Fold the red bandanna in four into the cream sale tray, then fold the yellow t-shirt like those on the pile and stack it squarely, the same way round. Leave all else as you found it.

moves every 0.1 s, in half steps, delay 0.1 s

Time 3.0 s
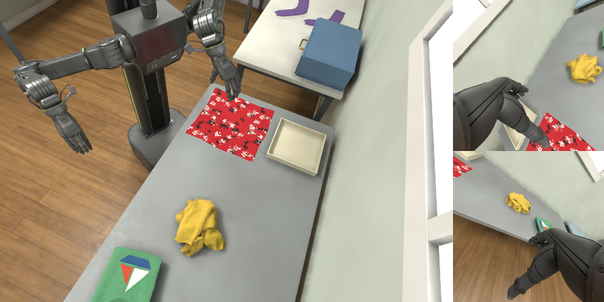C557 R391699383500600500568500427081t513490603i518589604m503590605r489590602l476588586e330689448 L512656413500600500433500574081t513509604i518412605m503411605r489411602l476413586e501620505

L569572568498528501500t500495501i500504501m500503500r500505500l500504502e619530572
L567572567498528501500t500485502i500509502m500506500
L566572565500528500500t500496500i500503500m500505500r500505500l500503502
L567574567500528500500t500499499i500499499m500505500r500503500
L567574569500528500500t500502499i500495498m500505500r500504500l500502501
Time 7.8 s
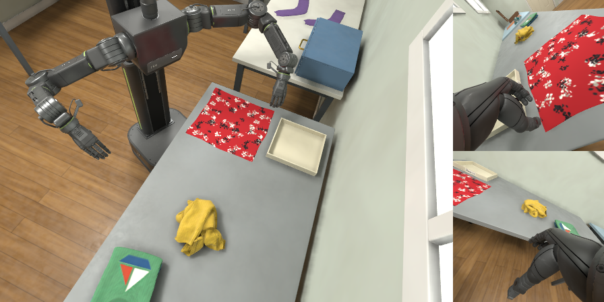C557 R401718390517596520577500436081t513490603i518589604m503590605r489590602l476588586e333703449 L580729474500600500523500597032t512483604i517438605m504438605r490438602l476436592e553671560

R611576554525468463500e553586487
R631568565526462460500e564588481
R649556576524458456500e576588475
R664540589524452455500e589586469
R674524602524446455500e602580464
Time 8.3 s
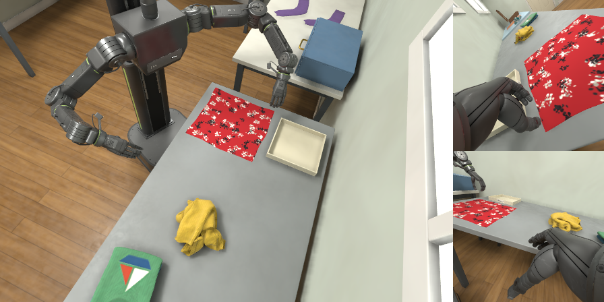C557 R427732402534583544589487456081t513490603i518589604m503590605r489590602l476588586e344721446 L580729474500600500523500597032t512483604i517438605m504438605r490438602l476436592e553671560

R681506619519442454500e614572456
R682488634517436455500e625562451
R675474650514432457500e632548448
R666460663509430461500e641532444
R656448671503432466500e651516442
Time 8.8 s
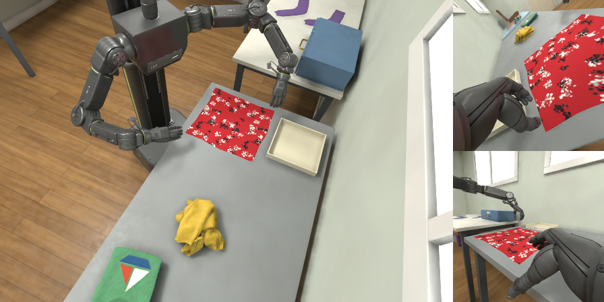C557 R460733425532567567593465490081t513490603i518589604m503590605r489590602l476588586e367735437 L580729474500600500523500597032t512483604i517438605m504438605r490438602l476436592e553671560

R648436671495438474500e666500440
R640428663486448482500e676480442
R627424660476456486500e679456445
R610428659467460490500e674434449
R586440656459464492500e665416458
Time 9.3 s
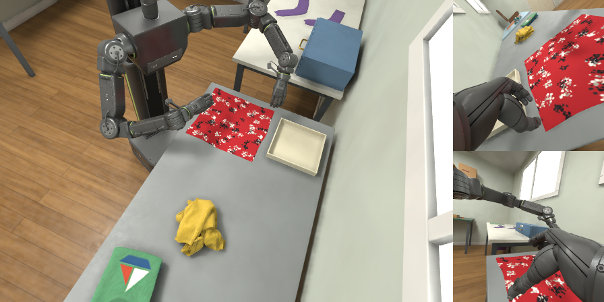C557 R494719462510568573580451534081t513490603i518589604m503590605r489590602l476588586e400734424 L580729474500600500523500597032t512483604i517438605m504438605r490438602l476436592e553671560

R566456650454468494500e654400467
R549474636451472493500e638390476
R535492620449474494500e622384485
R523508601447478495500e607382494
R514520581447482495500e590384502
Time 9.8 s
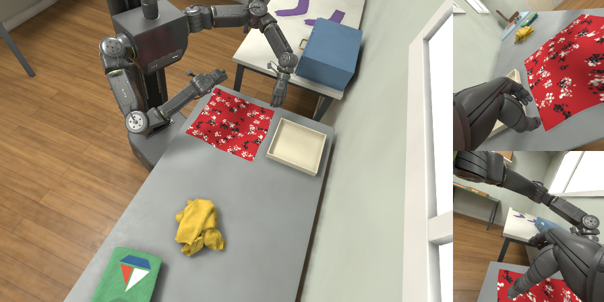C557 R506714490498588548567466566081t513490603i518589604m503590605r489590602l476588586e432714417 L580729474500600500523500597032t512483604i517438605m504438605r490438602l476436592e553671561

R510528561449486494500e577390510
R507532545454490494500e563398514
R504532529458492494500e551408517
R503530516463494495500e540422517
R501526508469494494500e531432517
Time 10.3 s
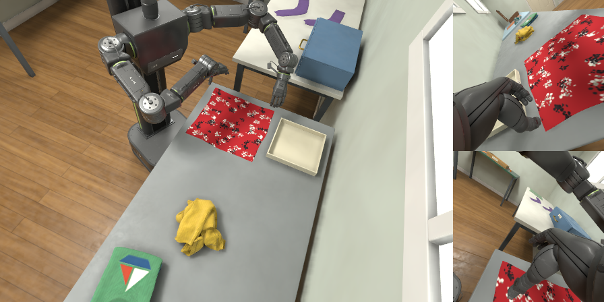C557 R509720500498598518560487579081t513490603i518589604m503590605r489590602l476588586e447692419 L580729474500600500523500597032t512483604i517438605m504438605r490438602l476436592e553671560

R502520504476496495500e524448516
R500514500483498496500
R499508498488500499500
R497502499
hold
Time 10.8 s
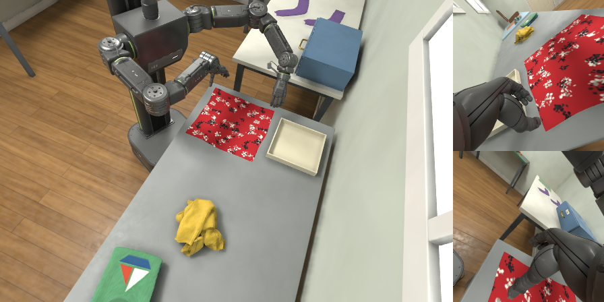C557 R509724500500600501558499582081t513490603i518589604m503590605r489590602l476588586e452682421 L580729474500600500523500597032t512483604i517438605m504438605r490438602l476436592e552672561

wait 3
R496498502
R494498501
hold
R496498500
hold
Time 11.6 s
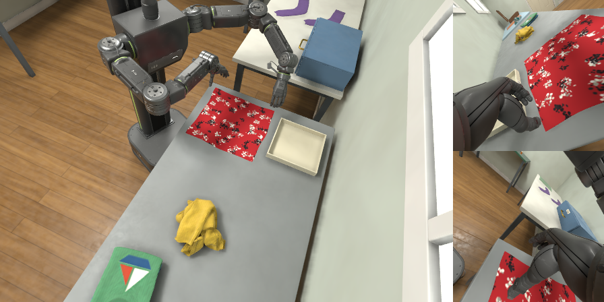C557 R509724500500600500558500582081t513490603i518589604m503590605r489590602l476588586e452681421 L580729474500600500523500597032t512483604i517438605m504438605r490438602l476436592e552672561

hold
R499508503t500501500r500497500l500498501 L496506500
R500516504t500508502i500496501m500498500r500494500l500496502 L495512498
R498524505t500502501i500498501r500498500l500499501 L495516498
R498524505t500505501i500494501m500495500r500495500l500499501 L497518497
R499526507502498499500t500504500i500494500m500495500r500495500 L497518499
